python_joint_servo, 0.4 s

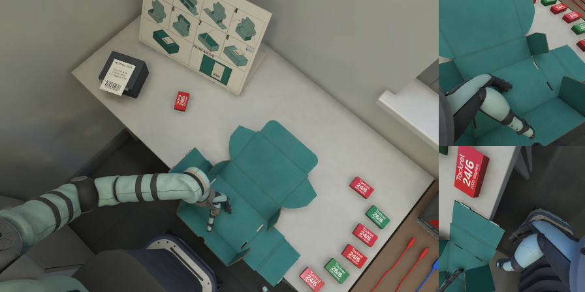R joints -12 26 0 104 93 -85 130, 327 -228 21, 35 93 -14, -5 -13 -99, 45, tips 13 11 104, 18 68 105, 3 68 106. L joints 27 16 -37 94 69 -96 92, 382 -2 46, -49 -50 -71, -83 1 56, 81, tips 12 10 103, 18 -87 105, 4 -90 105. Torso joints 310. Base. Camera 320 -52 1058, 22 19 -96, 68 -73 1
right.servo_j([-0.206, 0.460, -0.005, 1.807, 1.631, -1.486, 2.262])
right.gripper.move(0.045)
right.move_thumb(0.013, 0.011, 0.104)
right.move_index(0.018, 0.068, 0.105)
right.move_middle(0.003, 0.068, 0.106)
left.servo_j([0.472, 0.278, -0.646, 1.645, 1.199, -1.680, 1.614])
left.gripper.move(0.081)
left.move_thumb(0.012, 0.010, 0.103)
left.move_index(0.018, -0.087, 0.105)
left.move_middle(0.004, -0.090, 0.105)
torso.move(0.310)
base.move(0.000, 0.000, 0.000)

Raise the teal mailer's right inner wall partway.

right.servo_j([-0.148, 0.460, -0.017, 1.754, 1.625, -1.480, 2.273])
right.move_thumb(0.013, 0.011, 0.105)
right.move_middle(0.004, 0.068, 0.105)
left.servo_j([0.474, 0.273, -0.644, 1.616, 1.211, -1.676, 1.602])
left.move_thumb(0.013, 0.010, 0.104)
left.move_index(0.018, -0.089, 0.104)
left.move_middle(-0.002, -0.114, 0.096)
